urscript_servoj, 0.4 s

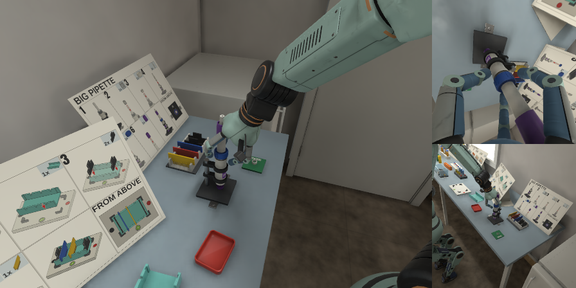R joints 41 1 124 42 26 -55, 370 -266 153, 44 -14 -89, 84 -28 46, 54, tips 0 -35 146, 31 18 146, -30 18 146. Torso joints 160. Camera 246 235 574, 22 -77 -61, -96 -28 1
servoj([0.7227, 0.0223, 2.1623, 0.7260, 0.4598, -0.9647])
rq_move(158)
set_thumb([0.000, -0.035, 0.146])
set_index([0.031, 0.018, 0.146])
set_middle([-0.030, 0.018, 0.146])
set_torso([0.160])

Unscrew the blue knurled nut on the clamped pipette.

servoj([0.5798, 0.0008, 2.1669, 0.0725, 0.3494, 0.1407])
set_middle([-0.031, 0.018, 0.146])
